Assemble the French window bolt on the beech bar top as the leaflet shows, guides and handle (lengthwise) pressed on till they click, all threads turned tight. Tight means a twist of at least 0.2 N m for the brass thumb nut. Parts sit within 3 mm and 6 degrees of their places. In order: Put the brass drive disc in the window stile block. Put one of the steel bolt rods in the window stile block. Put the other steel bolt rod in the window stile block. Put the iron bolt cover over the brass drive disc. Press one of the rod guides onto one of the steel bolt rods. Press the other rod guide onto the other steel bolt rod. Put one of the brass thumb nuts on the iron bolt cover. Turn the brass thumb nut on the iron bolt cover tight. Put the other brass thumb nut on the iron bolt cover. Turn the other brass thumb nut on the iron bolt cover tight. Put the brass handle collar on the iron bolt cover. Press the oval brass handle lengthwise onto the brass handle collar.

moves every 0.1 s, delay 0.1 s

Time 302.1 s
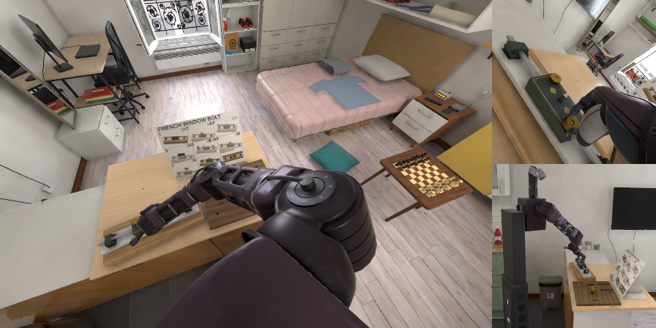C555 R406673301499600500431500572008t505524603i515553605m505538552r491536547l482535543e481599306 E452555

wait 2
Rt519532485i505471485
Rt511516496i501485495
Rt500499500i501500500
R501499499t500498500i500502500
Rt501496500i500504500
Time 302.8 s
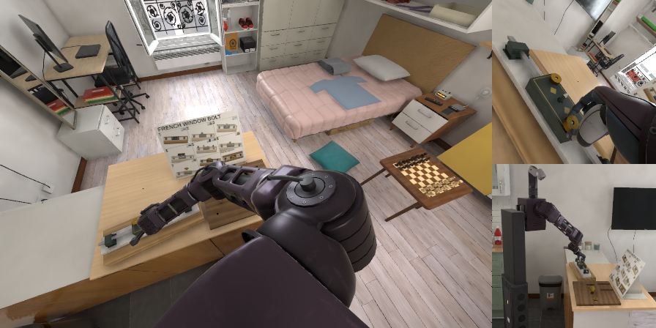C555 R406673301499600500430500572011t503523603i515555606m505538552r491536547l482535543e480598306 E452555

Rt504489500i499510500m500499503r500499502l500499502
Rt507490501i498511500m500500505r500499503
Rt506495501i498507500m500500505r500498506l501498504
Rt504500501i498501500m500500505l500499503
R500497499t502501500m500500504r500500503l500500503
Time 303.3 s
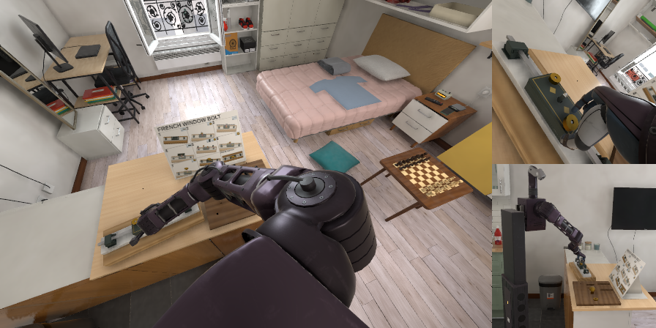C555 R406673301499600500431500572025t511513604i513566606m505537558r491534552l482533547e480599306 E452555

R501493499500501500500t502501500m500499504r500500502l500500502
R513487504500503499500
R531484511500506499500t501499500r500500502
R548485518500509500500t500496500i500504500l500500501
R560490522500512500500t500496500r500500501e547497533
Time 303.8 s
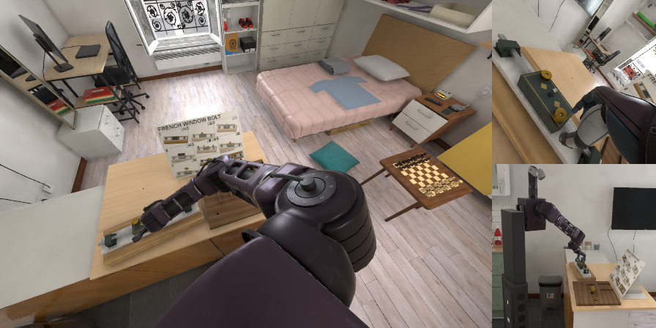C555 R416668305500600500436500577025t512513604i512566606m505536562r491534555l482533549e489598315 E452555

R566495523500514500500e550497529
R567498523500513499500e552496525
R567500522500512499500e554495520
R567502523500512499500l501499500e555493517
R567503523500512500500e554490513
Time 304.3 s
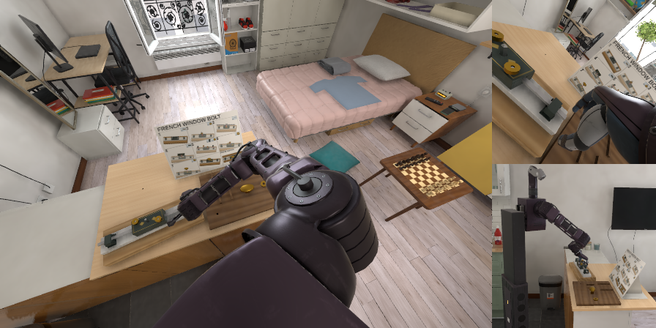C555 R448666317499600499454500589029t512510604i512568606m505536562r491534555l482533550e515595326 E452555

R566504523500511500500e553488510
R566505523500510499500e552485507
R565506524500510499500e549483505
R565507525500511499500e547481502
R565509525500512500500e544480500
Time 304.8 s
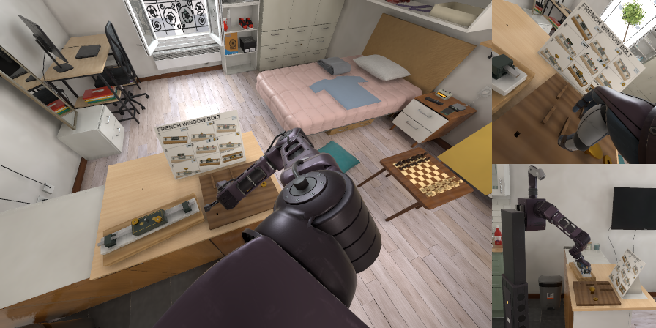C555 R480669329500600499470501596030t512510604i512568606m505536562r491534555l482533550e539588329 E452555

R563511525500512500500
R562514526500512500500
R561518527500514499500
R558522529501516499500
R547523526501515499500
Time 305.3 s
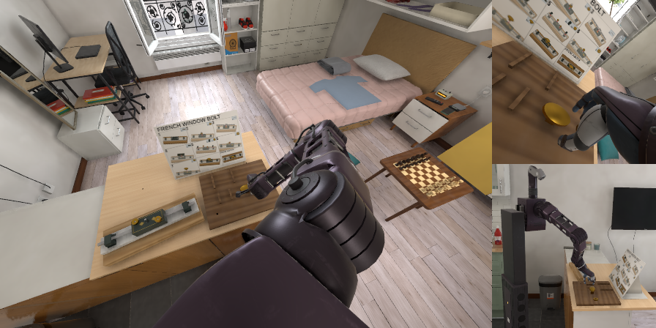C555 R511677342500600499493500600030t512510604i512568606m505536562r491534555l482533550e554581327 E452555

R531521520500511500500
R516514512500506500500
R505507505500503500500e496502501
hold
hold
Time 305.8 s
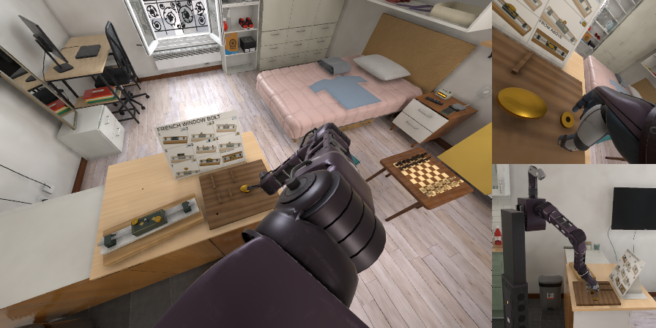C555 R520683348499600499504501600030t512510604i512569606m505536562r491534555l482533550e555582326 E452555

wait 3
R499499499
hold
hold
R499500500
R501501503
R503503507
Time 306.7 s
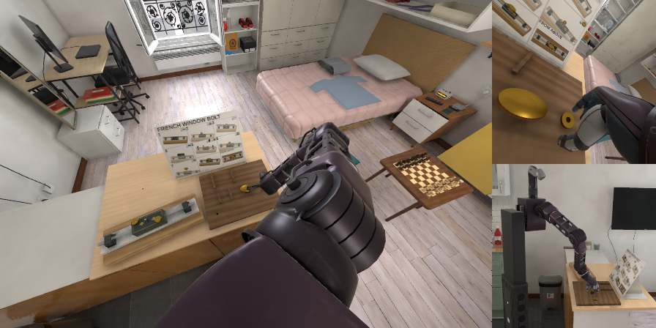C555 R520684349499600499504501600030t512510604i512569606m505536562r491534555l482533550e554582327 E452555

R507507513
R508512516501500499500
R507514514
R503513507
R501512503
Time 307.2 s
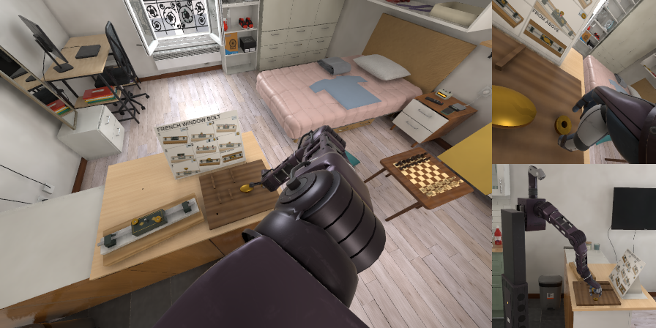C555 R523689355500600500504500600030t512510604i512569606m505536562r491534555l482533550e552586326 E452555

R500512500500499500500
R500511499
R500508499
R499504499
hold
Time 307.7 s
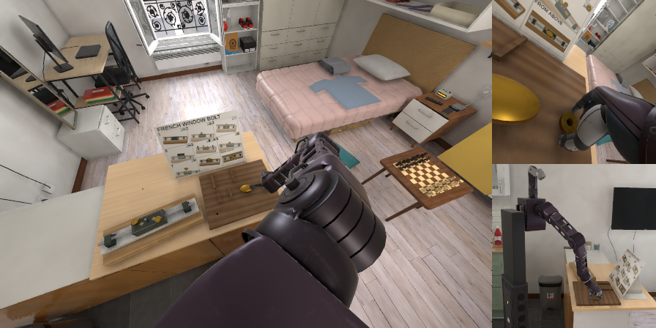C555 R523694355500600500503500600030t512510604i512568606m505536562r491534555l482533550e551589324 E452555

hold
Rt500505500i500495500
hold
Rt500505500
Rt500504500i500494500
Rt500504500i500494500
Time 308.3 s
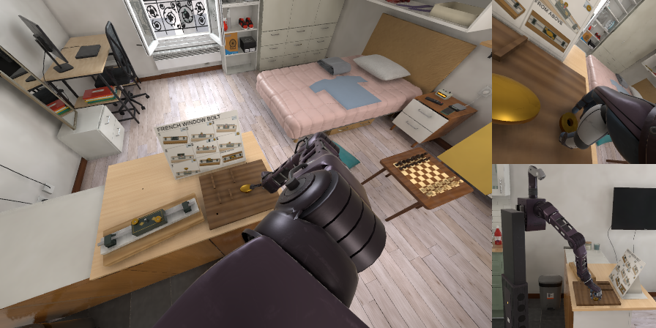C555 R523694355500600500503500600023t512515604i512565606m505536562r491534555l482533550e550589324 E452555

Rt500504500i500493500
Rt500504500i501493500
Rt500504500i501492499
Rt500502500i501494499
R499501499t500508498i501490497m500500499r500500499l500500499
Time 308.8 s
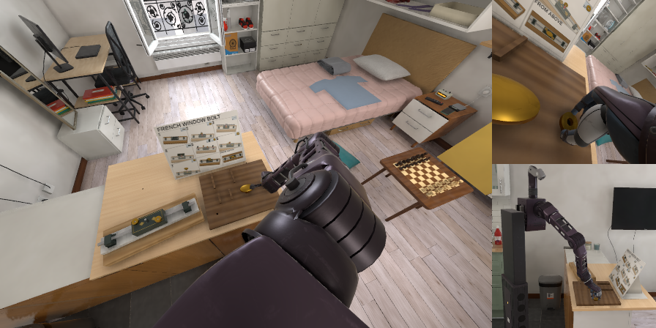C555 R523693355500600500503500600017t512518605i512560606m505536562r491534555l482533550e551589324 E452555

Rt501513497i502486496m500500497r500500497l500500498
Rt502514496i502486496l501500498
Rt502515497m500500497r500500498l501501498
Rt502514497m500500497r500500498l501501498
Rr500500498l500500498
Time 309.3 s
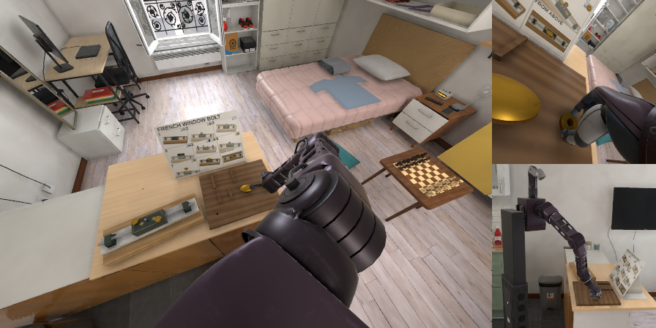C555 R523694355500600500503500600016t512519604i513558605m505536558r492534552l483533547e550589324 E452555

Rm500500497r500500498l500500498
hold
Rm500500497r500500498l500500498
R500496499
R497489499
R486472495500498500500m500501499r500501498l500501499
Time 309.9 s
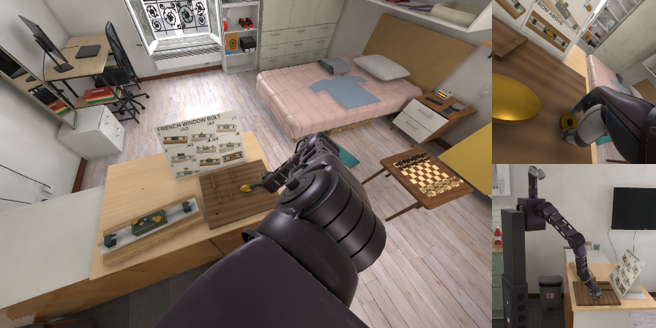C555 R523692355500600500503500600016t513519604i513558605m505536554r492534549l482533544e551588325 E452555

R472457488500495500500
R458452482500492500500e504475512
R450455478500489500500e496483511
R444462476500488500500e489492509
R441466475500487500500e484499507
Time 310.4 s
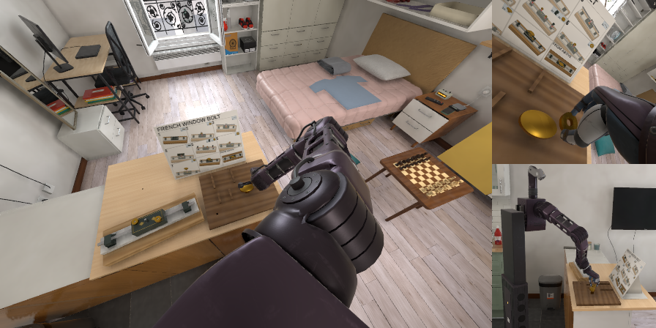C555 R503672347500600500489500599016t513519604i513558605m505537553r492535548l482534543e552579330 E452555

R439471474500487500500e477505507
R439473474500488500500e471508507
R437476473500488500500e465511506
R437479473500488500500e460511504
R436482472500488500500e455512502
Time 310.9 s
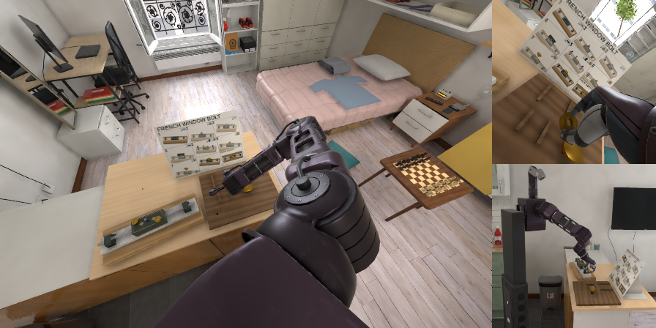C555 R474659334500600500469500595016t513519604i513558605m505537553r492535548l482534543e537583332 E452555

R436483472500488500500e451511500
R435485472500488500500e448511497
R435487472500488500500e446508494
R435490471500488500500e444506491
R436492471500488501500e445504487
